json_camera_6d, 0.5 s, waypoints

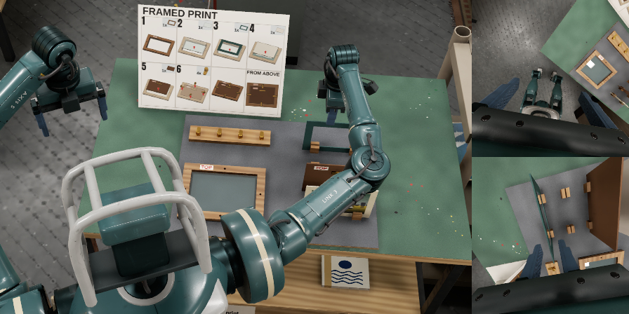R 248 -110 1720, -3 60 80, -7 79 -60, 30. L -329 -73 1340, -2 59 81, 93 -29 24, 110. Base. Camera 1484, 2 -59 -80
{"right": {"position": [0.248, -0.110, 1.720], "rotation": [0.997, 0.072, -0.021, -0.070, 0.794, -0.603], "gripper": 0.030}, "left": {"position": [-0.329, -0.073, 1.340], "rotation": [-0.377, -0.751, 0.542, 0.926, -0.291, 0.240], "gripper": 0.110}, "base": [0.000, 0.000, 0.000]}

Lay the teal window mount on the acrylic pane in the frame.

{"right": {"position": [0.258, -0.112, 1.722], "rotation": [0.997, 0.068, -0.026, -0.070, 0.799, -0.597], "gripper": 0.030}, "left": {"position": [-0.329, -0.073, 1.340], "rotation": [-0.377, -0.751, 0.542, 0.926, -0.291, 0.240], "gripper": 0.110}, "base": [0.000, 0.000, 0.000]}
